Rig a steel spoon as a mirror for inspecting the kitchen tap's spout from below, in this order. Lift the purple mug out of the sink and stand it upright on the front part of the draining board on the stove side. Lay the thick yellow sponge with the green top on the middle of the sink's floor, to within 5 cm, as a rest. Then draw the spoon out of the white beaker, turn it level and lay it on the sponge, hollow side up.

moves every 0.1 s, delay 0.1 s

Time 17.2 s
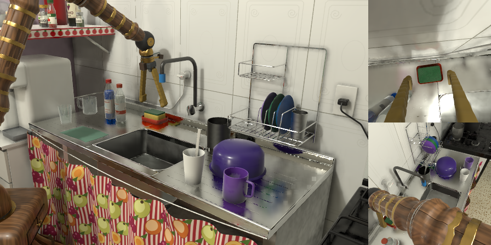C519 R462622679509599513580500439126

R502525504495501503500
R503526503497500502500
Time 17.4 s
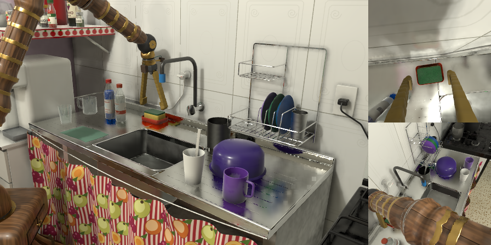C519 R462627680507599509579500439126

R502523502499500501494
R501517501
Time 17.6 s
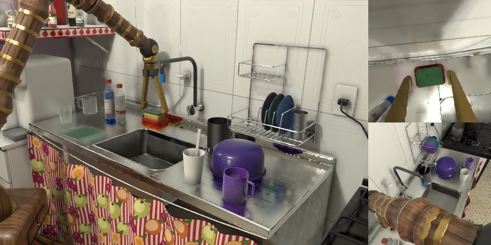C519 R463632681506600507579500439126

R500510500
R500504500
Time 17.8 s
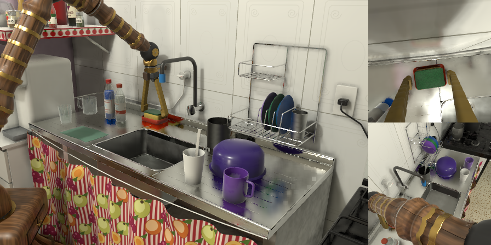C519 R463636681505600507579500439126

hold
hold
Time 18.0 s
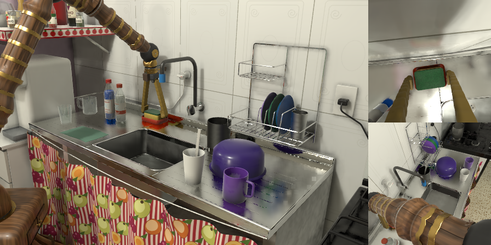C519 R463636681505600507579500439120

R500500500500500500463
hold
